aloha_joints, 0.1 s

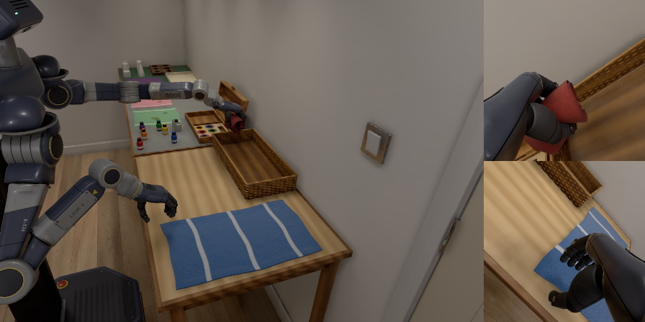R joints 107 39 -109 139 32 -79 13, 346 -207 857, 5 1 -100, 97 24 5, 50, tips 15 14 124, 21 79 125, 4 80 125, -12 80 121, -28 81 109. L joints 26 78 -75 50 49 -47 29, 766 207 921, 23 0 -97, -97 2 -23, 21, tips 16 -29 125, 21 -65 125, 4 -64 125, -13 -59 122, -28 -61 109. Torso joints 517. Base. Camera 280 -1014 1507, 34 80 -50, 93 -37 4
[0.451, 1.363, -1.300, 0.875, 0.853, -0.825, 0.505, 0.22, 0.016, -0.029, 0.125, 0.021, -0.065, 0.125, 0.004, -0.064, 0.125, -0.013, -0.059, 0.122, -0.028, -0.061, 0.109, 1.870, 0.673, -1.896, 2.429, 0.564, -1.370, 0.231, 0.52, 0.015, 0.014, 0.124, 0.021, 0.079, 0.125, 0.004, 0.080, 0.125, -0.012, 0.080, 0.121, -0.028, 0.081, 0.109, 0.517, 0.000, 0.000, 0.000]

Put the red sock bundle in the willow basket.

[0.415, 1.295, -1.305, 0.789, 0.812, -0.727, 0.492, 0.19, 0.015, -0.031, 0.124, 0.021, -0.063, 0.125, 0.004, -0.063, 0.125, -0.013, -0.060, 0.122, -0.028, -0.062, 0.109, 1.870, 0.674, -1.896, 2.429, 0.565, -1.371, 0.231, 0.52, 0.015, 0.015, 0.125, 0.021, 0.079, 0.125, 0.004, 0.080, 0.125, -0.012, 0.080, 0.121, -0.028, 0.082, 0.109, 0.517, 0.000, 0.000, 0.000]
